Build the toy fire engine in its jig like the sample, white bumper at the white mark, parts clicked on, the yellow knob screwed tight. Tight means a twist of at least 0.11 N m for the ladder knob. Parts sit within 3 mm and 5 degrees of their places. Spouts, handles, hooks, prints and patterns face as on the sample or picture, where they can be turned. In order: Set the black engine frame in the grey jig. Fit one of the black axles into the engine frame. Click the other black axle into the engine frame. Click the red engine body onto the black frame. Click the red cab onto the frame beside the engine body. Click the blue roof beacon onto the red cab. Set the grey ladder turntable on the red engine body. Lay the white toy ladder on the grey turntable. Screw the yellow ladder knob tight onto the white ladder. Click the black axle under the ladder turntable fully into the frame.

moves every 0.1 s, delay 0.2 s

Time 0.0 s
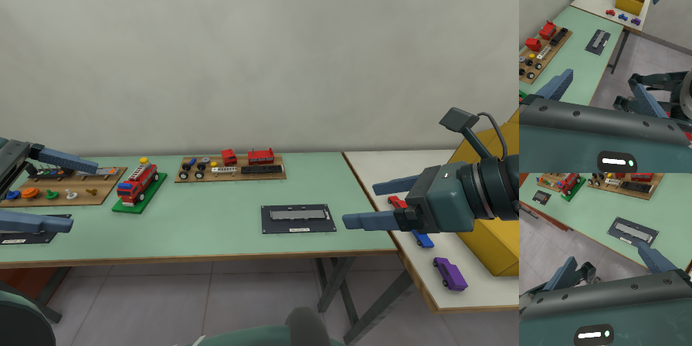C539 R548564309441568544570514570110e637557244 L439558308579557523525505403110e383574239 E511540

hold
B504502502
B513507508
B525513516
B537520524
B546525530
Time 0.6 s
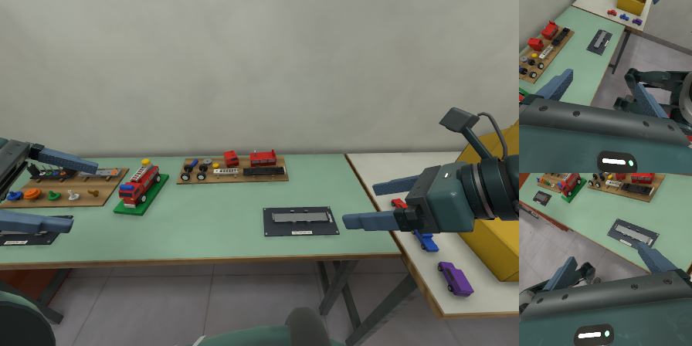C539 R548564309441567545570514570110e636557245 L439558308579557524525505403110e383574240 E511540

B553529535
B556531537
B555531536
B550528533
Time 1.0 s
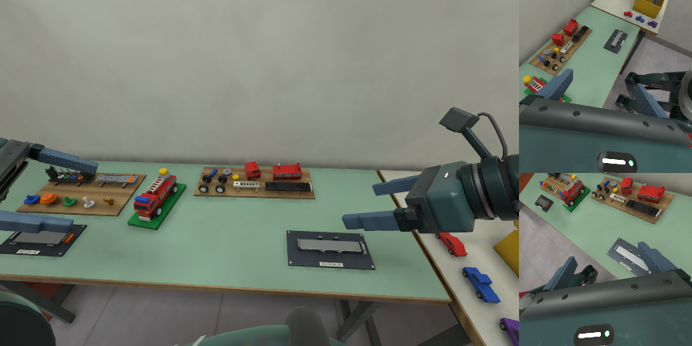C539 R548564309441568544570514570110e637557244 L439558308579557524525505403110e383574239 E511540

B544525529
B535519523
B524513516
B511506508
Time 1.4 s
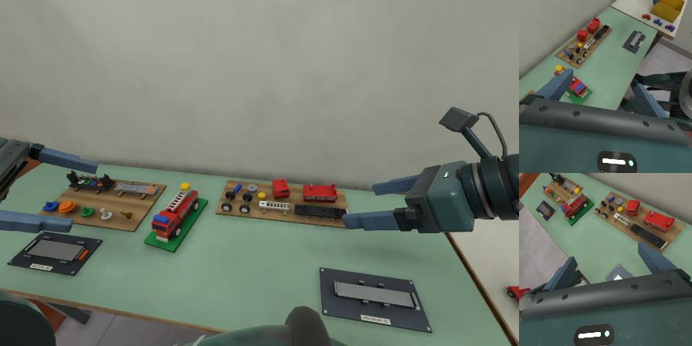C539 R548564309441568544570514570110e637557244 L439558308579557523525505403110e383574239 E511540

hold
hold
hold
hold
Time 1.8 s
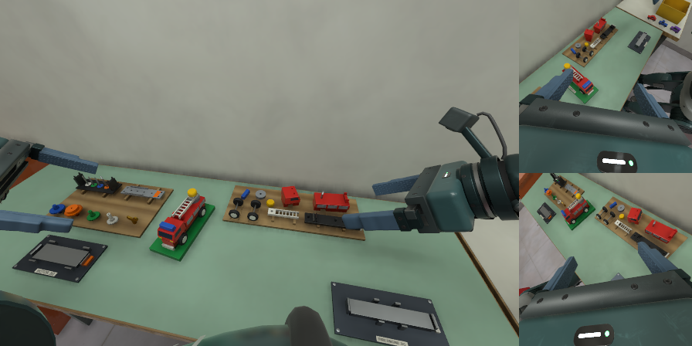C539 R548564309441568544570514570110e637557245 L439558308579557523525505403110e383574239 E511540

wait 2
E488500
E470501
E455501
E458501
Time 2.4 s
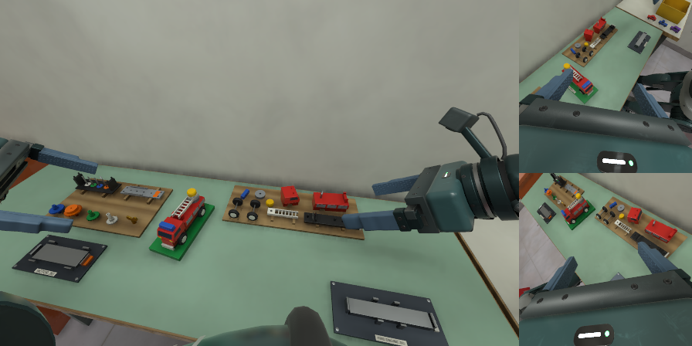C539 R547564310440568543568514572110e636557247 L437558306578557525527505404110e383574237 E509540

hold
hold
hold
hold
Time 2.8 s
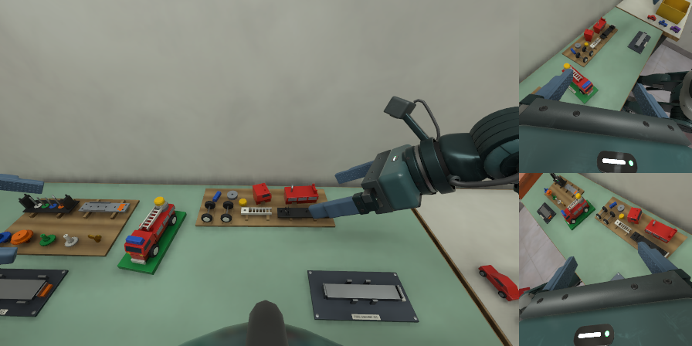C540 R533564315434568533556514581110e632557267 L426558295574557537542505409110e383574217 E500540

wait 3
R501503503500498499500
R502507507500495498460
R504514514500492496460
R506520521500489495460
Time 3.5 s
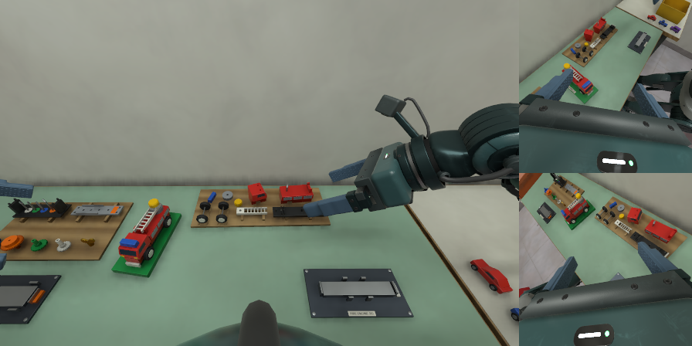C540 R533565316434568532554514583110e631557269 L426558294573557538542505410110e383574216 E500540

R508527528500487494460
R509532532501486493460
R509534533501486493465
R510535534501486494500
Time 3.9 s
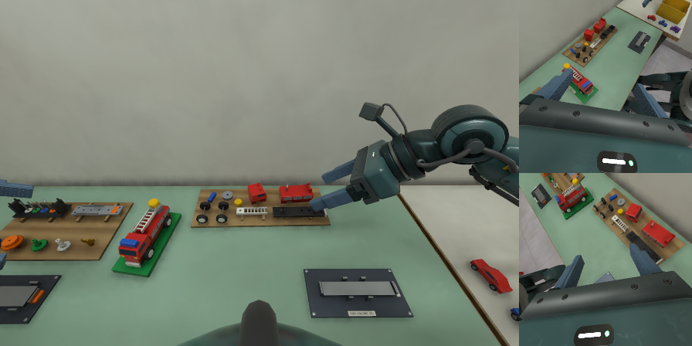C540 R535574325435573521541510591074e627562273 L426558294573557538542505410110e383574216 E500540

R510536533502486494500
R510537533503486494500
R509537531503486494500
R509537528503487494500
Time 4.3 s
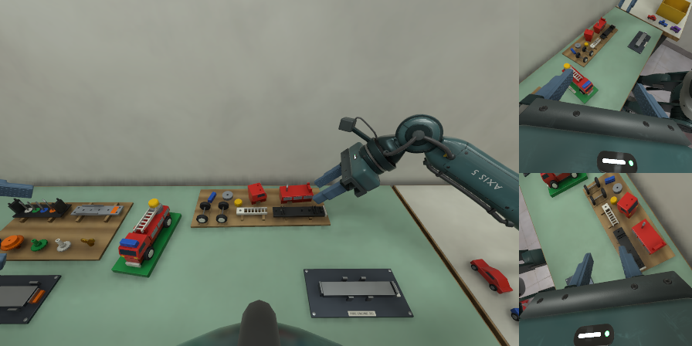C540 R539588339438578509522506597044e620566281 L426558294573557538542505410110e383574216 E500540

R508533522503489495500
R506528517502492496500
R503520510501494497500
R502511505501497498500
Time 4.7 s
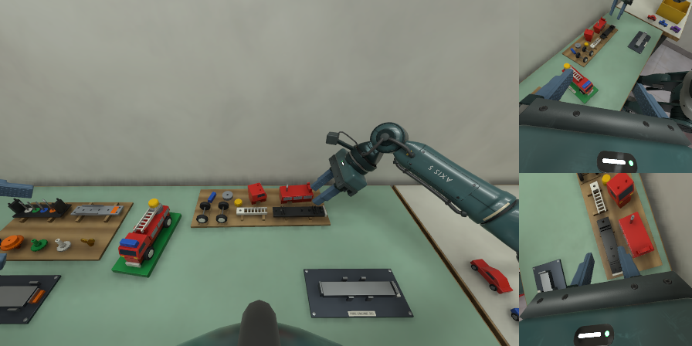C540 R543603350443582502504501600044e612569287 L426558294573557538542505410110e383574216 E500540

R501505502501499499500
hold
hold
hold
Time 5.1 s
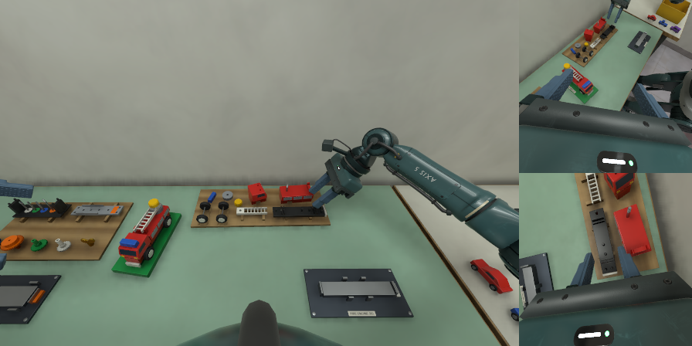C540 R543607352445583500500500600044e611570288 L426558294573557538542505410110e383574216 E500540

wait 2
R501503499500499500500
R501507498500498500500
R502515497
R501522497500499500500
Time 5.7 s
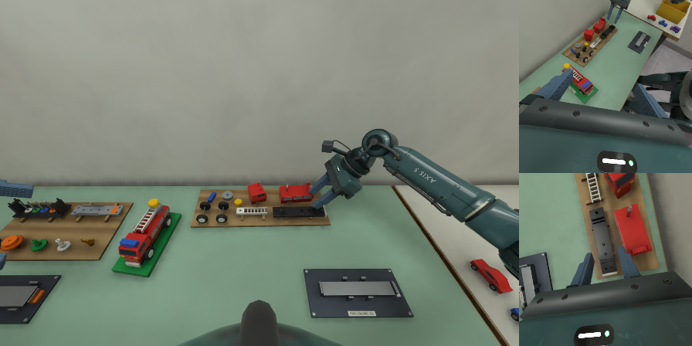C540 R544609352445583499499500600044e611570287 L426558294573557538542505410110e383574216 E500540

R501524498
R500521500
R500514500
R500508500
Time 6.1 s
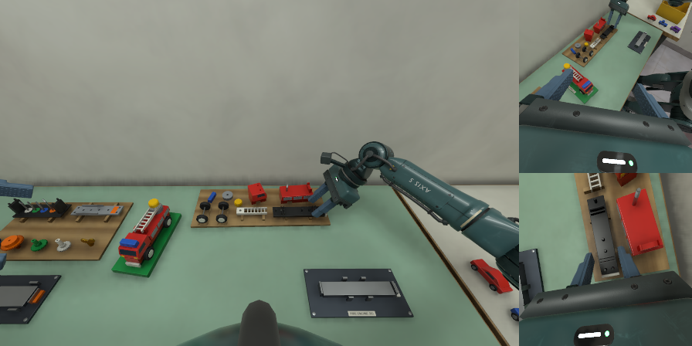C540 R544618351445583499498500600044e610574286 L426558294573557538542505410110e383574216 E500540

R500504500
hold
hold
R499500500500500500478
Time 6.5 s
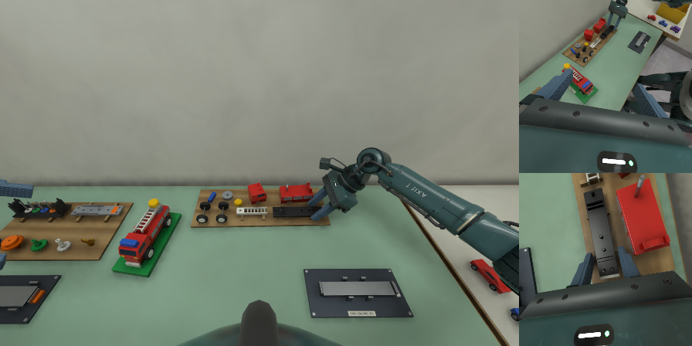C540 R544620351445583499498500600044e610574286 L426558294573557538542505410110e383574216 E500540

hold
hold
hold
hold
hold
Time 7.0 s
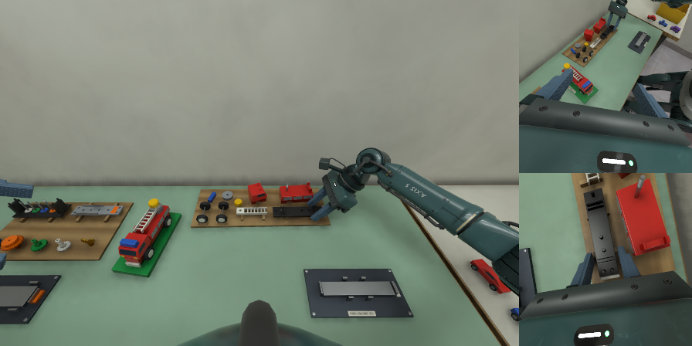C540 R544620351445583499498500600041e610574286 L426558294573557538542505410110e383574216 E500540

hold
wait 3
R501496499
R502492497
R504487491
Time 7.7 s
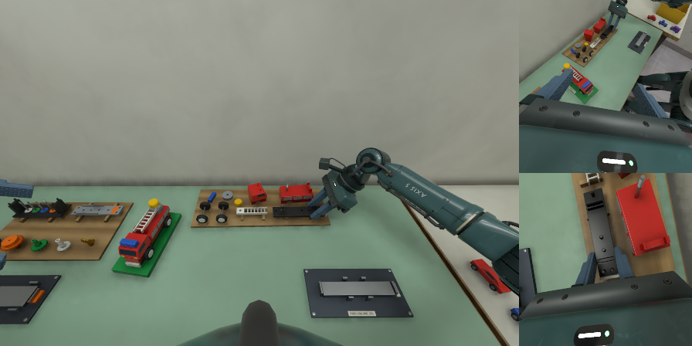C540 R544620351445583499498500600033e610574286 L426558294573557538542505410110e383574216 E500540

R508484484
R514482474
R519482464
R522485456500500500500
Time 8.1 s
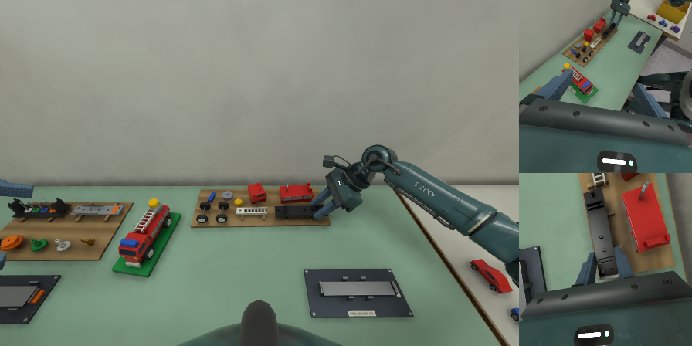C540 R546614346445583499498500600033e616572281 L426558294573557538542505410110e383574216 E500540

R524488452
R524491451499501500500
R524493452
R522497457
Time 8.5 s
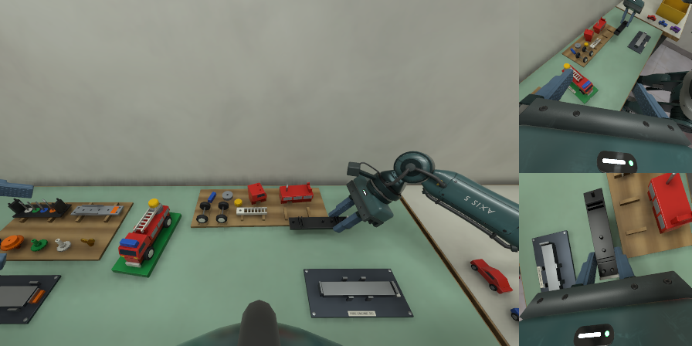C540 R556608328445584500499499600033e630565265 L426558294573557538542505410110e383574216 E500540

R518500465
R511501477
R507501487
R503501495
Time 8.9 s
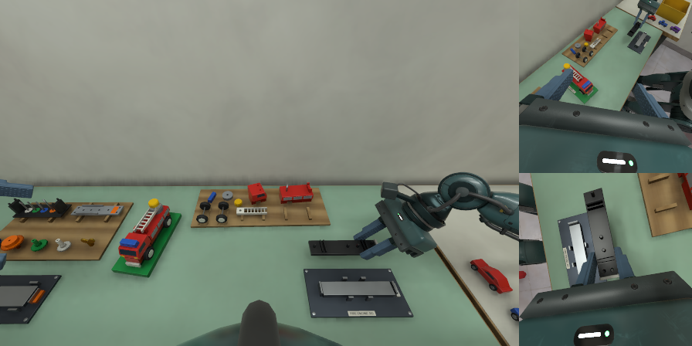C540 R564607312445584500500500600033e638554250 L426558294573557538542505410110e383574216 E500540

hold
hold
hold
R500500500
hold
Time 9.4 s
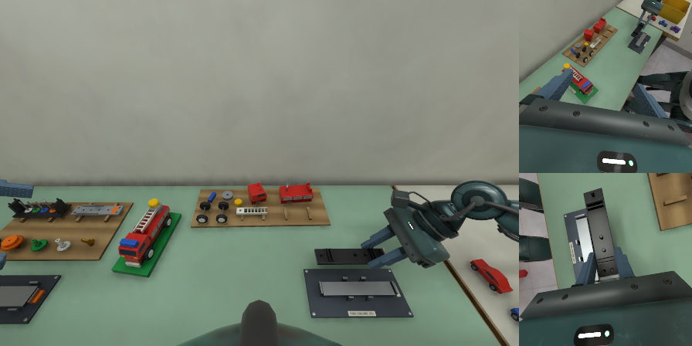C540 R565608309445584499499500600033e639553249 L426558294573557538542505410110e383574216 E500540

hold
hold
hold
R501501499
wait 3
R501501497
R502503492
R504506485
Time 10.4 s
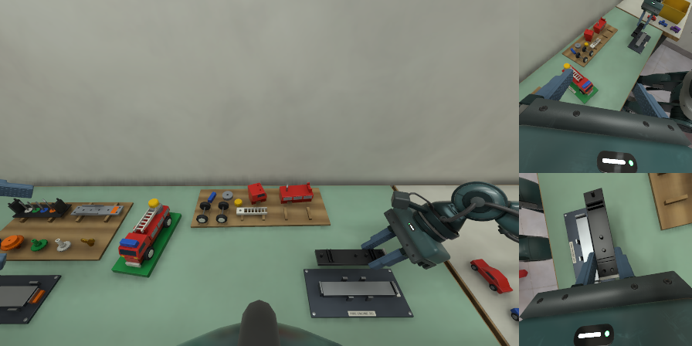C540 R565608309445584499499500600033e639553249 L426558294573557538542505410110e383574216 E500540

R506509480500500501500
R506512479
R505513481
R504513486
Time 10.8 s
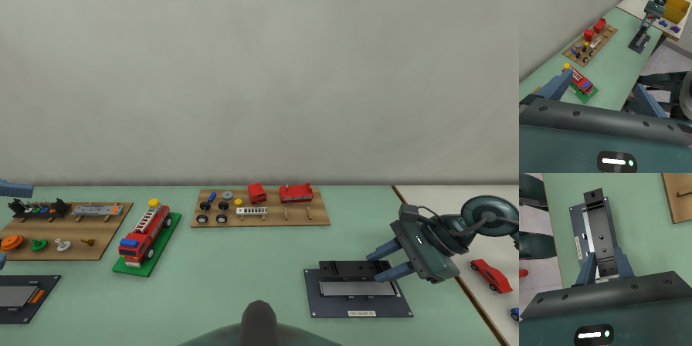C540 R567611302444583499499500600033e641547243 L426558294573557538542505410110e383574216 E500540

R502513492
R501513497
R500511500
R500507500
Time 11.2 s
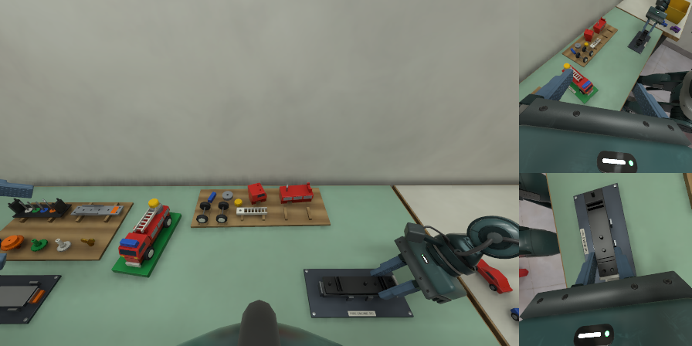C540 R568617298444583499500501600033e641545242 L426558294573557538542505410110e383574216 E500540

R501506500
hold
hold
hold
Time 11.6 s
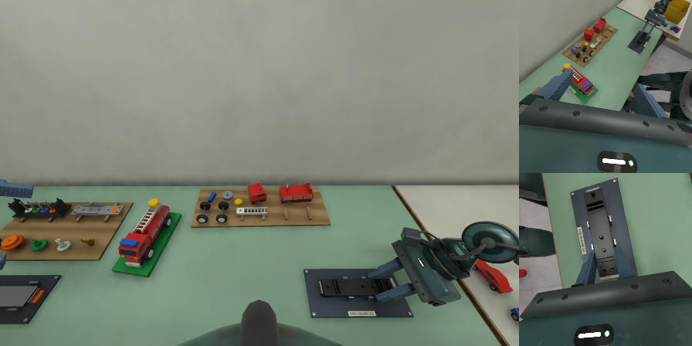C540 R568619298444583500500500600033e641546242 L426558294573557538542505410110e383574216 E500540

R500500500
hold
hold
hold
R500500500500500500512
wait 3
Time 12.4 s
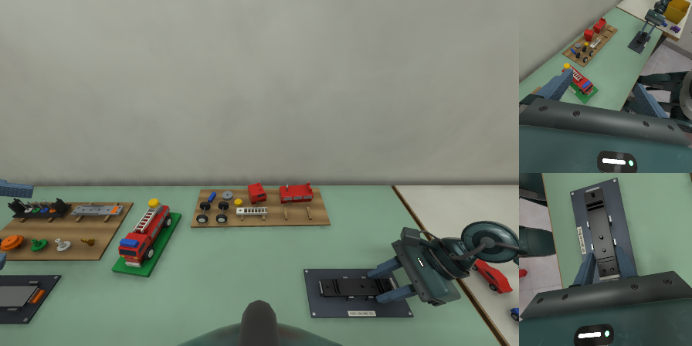C540 R568619298444583500500500600045e641546242 L426558294573557538542505410110e383574216 E500540

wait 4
R500500501
hold
hold
hold
R500498499
R500494499
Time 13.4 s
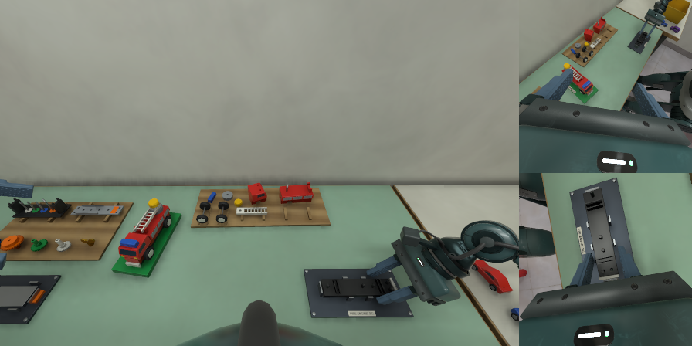C540 R568619298444583500500500600045e641547242 L426558294573557538542505410110e383574216 E500540

R499487501
R495481503500500500529
R487478508
R477477512
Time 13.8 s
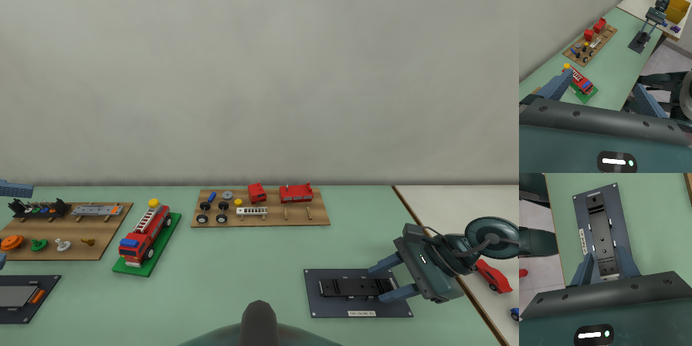C540 R567614298444583500500500600046e641545242 L426558294573557538542505410110e383574216 E500540

R468479518500500501500
R460483523
R455488526
R453491527500500501500
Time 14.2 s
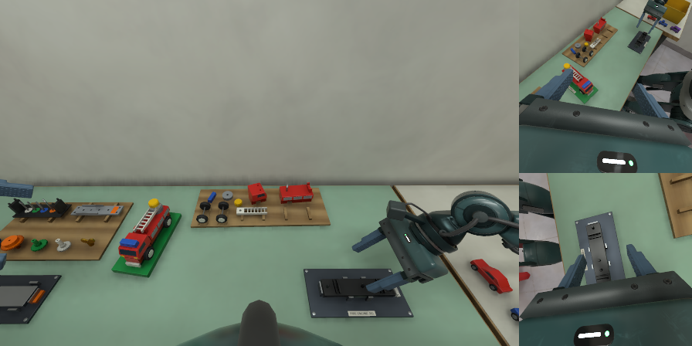C540 R555606305444583499499500600074e638556251 L426558294573557538542505410110e383574216 E500540

R451493527
R452495528500500501500
R452496527
R452497527
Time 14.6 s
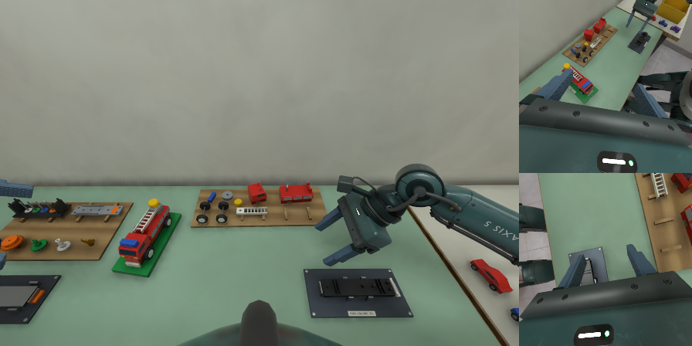C540 R535602317443582499499501600074e624571271 L426558294573557538542505410110e383574216 E500540

R452498527501500501500
R451499528
R452499528
R452500528500500501500
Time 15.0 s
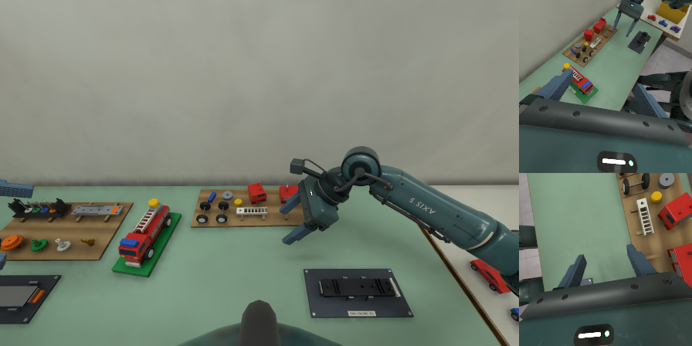C540 R515602328442582499499500600074e607576287 L426558294573557538542505410110e383574216 E500540

R453502527
R453504527501500501500
R454506526501500501500
R458508525
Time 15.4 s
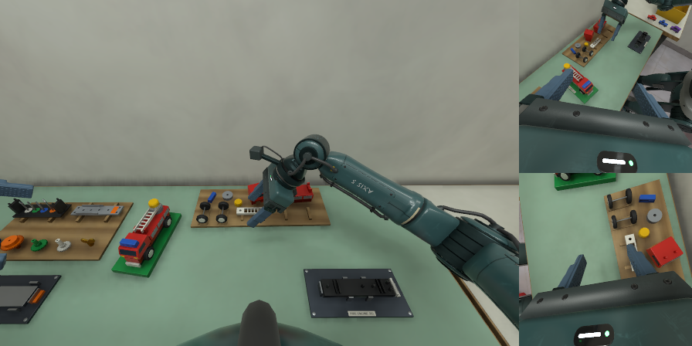C540 R495602339442581498498501600074e587576298 L426558294573557538542505410110e383574216 E500540

R464510521
R472511517501500501500
R483509511
R491506507
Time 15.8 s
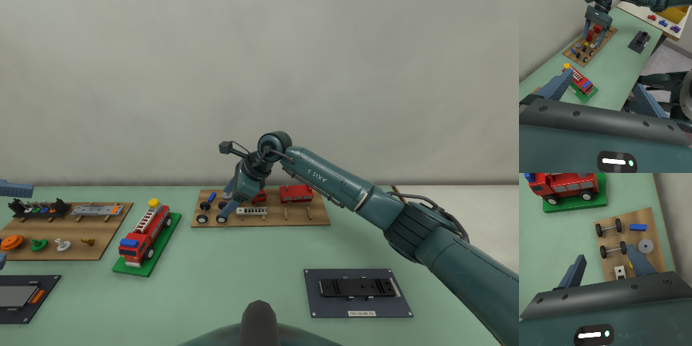C540 R480606348441581498498500600074e571574303 L426558294573557538542505410110e383574216 E500540

R496503503
hold
hold
hold
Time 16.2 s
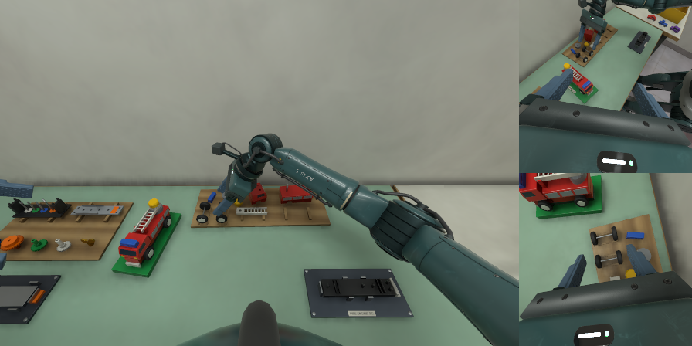C540 R477607350441581499498500600074e567574304 L426558294573557538542505410110e383574216 E500540

hold
R501504500
R501508500500500501500
R501514500
R501517500
R501519500
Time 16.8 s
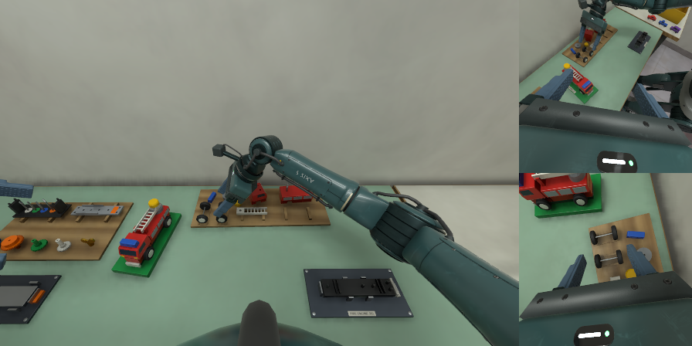C540 R477610350440580499498500600074e568575303 L426558294573557538542505410110e383574216 E500540

R500517500
R500511500
R500507500
hold
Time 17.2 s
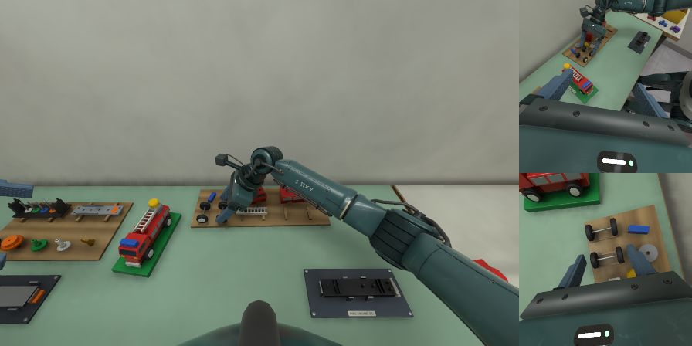C540 R477617350440580499498500600074e567578301 L426558294573557538542505410110e383574216 E500540

hold
hold
R500500500500500500472
hold
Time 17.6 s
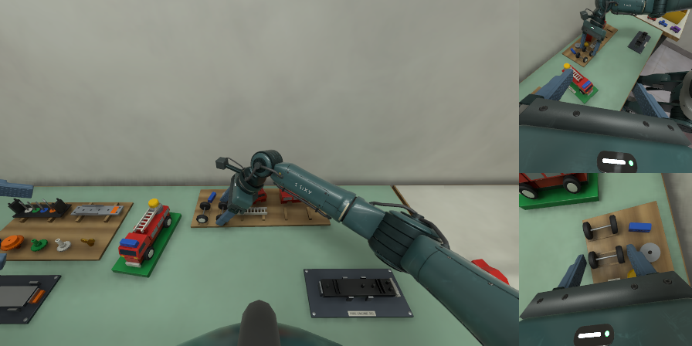C540 R478618350440580499498500600074e567578301 L426558294573557538542505410110e383574216 E500540

hold
hold
hold
hold
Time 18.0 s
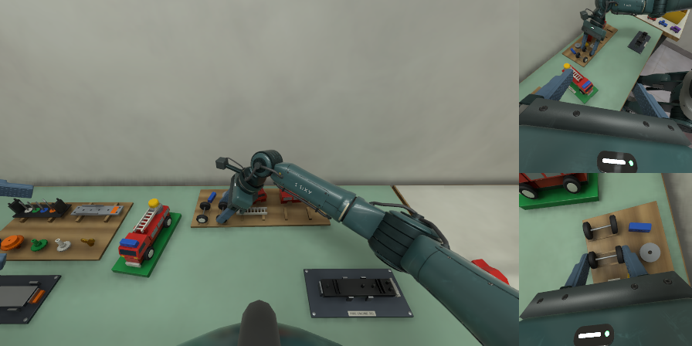C540 R478618350440580499498500600057e567578301 L426558294573557538542505410110e383574216 E500540

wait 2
R500496500
R502491499
R506483496
R512477491
R521472484
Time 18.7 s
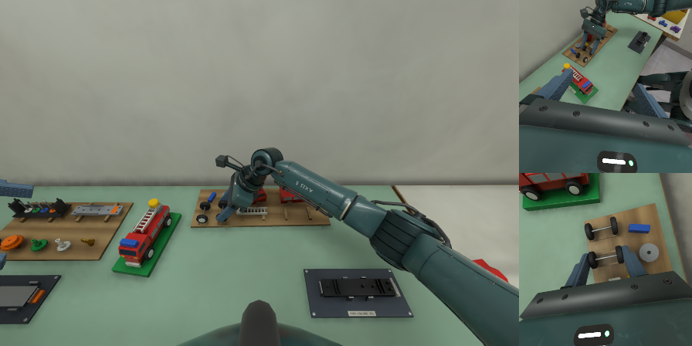C540 R479614349440580499498500600057e569577302 L426558294573557538542505410110e383574216 E500540

R530471478
R536477472
R540483468499500500500
R543488467
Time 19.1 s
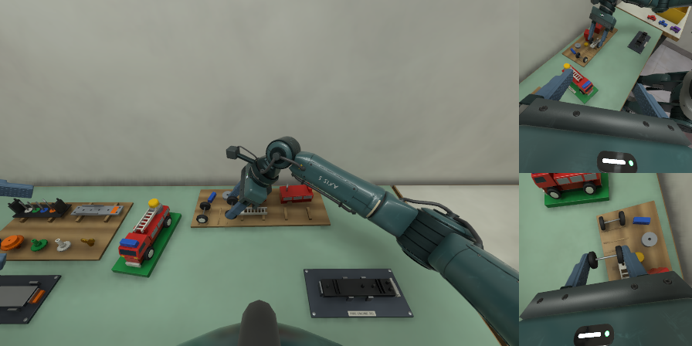C540 R490603340440580500499499600057e584576300 L426558294573557538542505410110e383574216 E500540

R544491466
R544495466
R544498466
R544500467
